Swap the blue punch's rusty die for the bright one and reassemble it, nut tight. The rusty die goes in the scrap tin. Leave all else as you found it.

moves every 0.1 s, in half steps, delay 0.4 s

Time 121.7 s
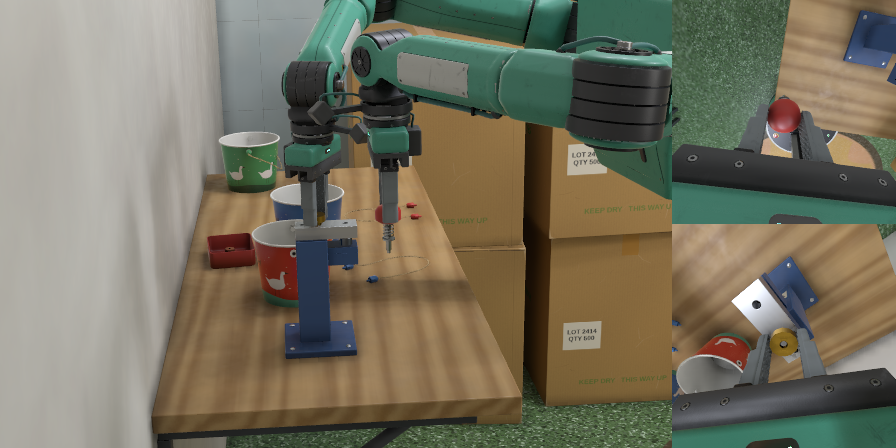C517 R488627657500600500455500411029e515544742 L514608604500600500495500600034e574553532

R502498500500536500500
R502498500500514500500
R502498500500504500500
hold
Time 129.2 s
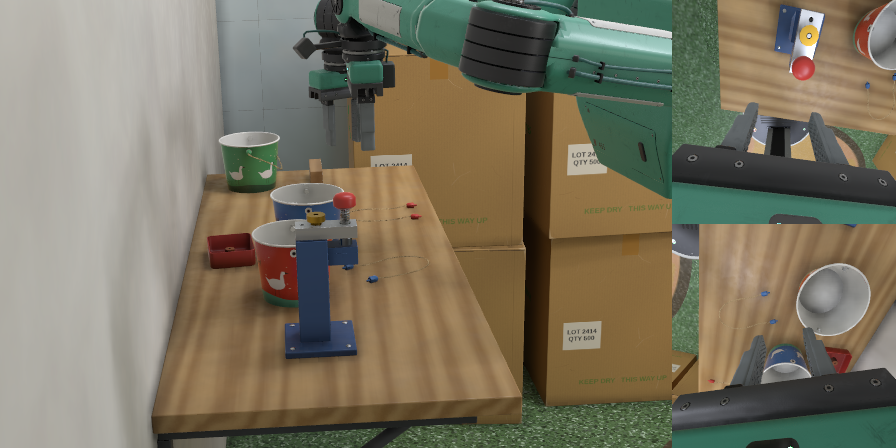C517 R500610716500600500412500452042e544540797 L507594651500600500495500600056e550545569

hold
hold
hold
hold
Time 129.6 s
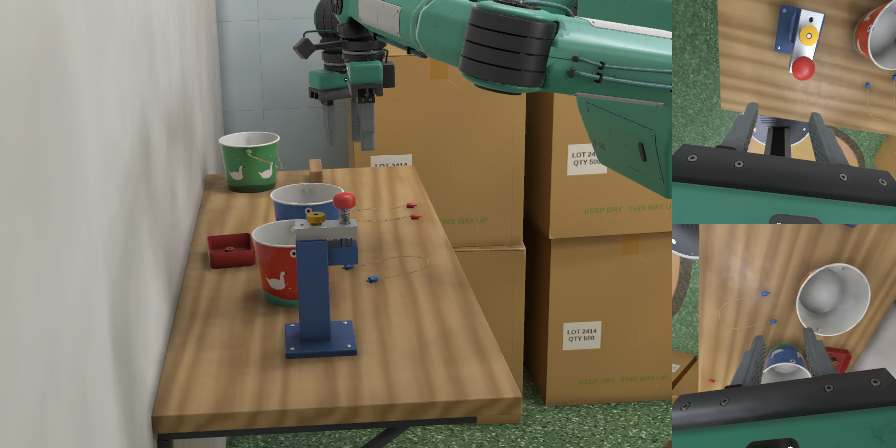C517 R500610716500600500412500452042e544540797 L507594651500600500495500600056e550545569

done
